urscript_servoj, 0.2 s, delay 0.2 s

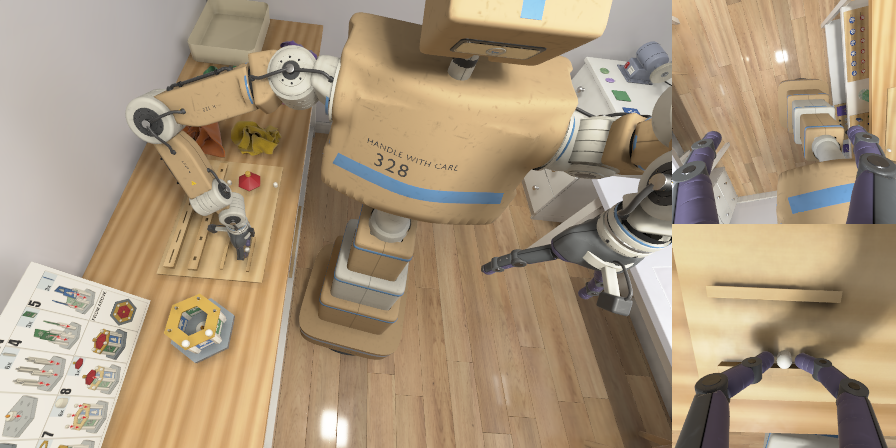R joints 53 69 -119 109 -30 -29 -74, 161 -418 26, 0 0 -100, -98 -18 0, 21, tips 0 -18 146, 0 19 146. L joints 147 23 -102 110 -84 52 -96, 294 183 533, 0 0 -100, 0 -100 0, 126, tips 0 75 146, 0 -74 147. Torso joints 661. Base. Camera 540 -114 972, -50 -5 -86, -23 97 8
servoj([0.9264, 1.2116, -2.0711, 1.9059, -0.5156, -0.5120, -1.2912]) # right
rq_move(213) # right
set_thumb([0.000, -0.018, 0.146]) # right
set_index([0.000, 0.019, 0.146]) # right
servoj([2.5606, 0.4083, -1.7888, 1.9167, -1.4593, 0.9109, -1.6827]) # left
rq_move(0) # left
set_thumb([0.000, 0.075, 0.146]) # left
set_index([0.000, -0.074, 0.147]) # left
set_torso([0.661])
set_base([0.000, 0.000, 0.0000])

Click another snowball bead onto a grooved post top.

rq_move(255) # right
set_thumb([0.000, -0.010, 0.146]) # right
set_index([0.000, 0.013, 0.146]) # right
set_base([0.000, 0.000, 0.0003])
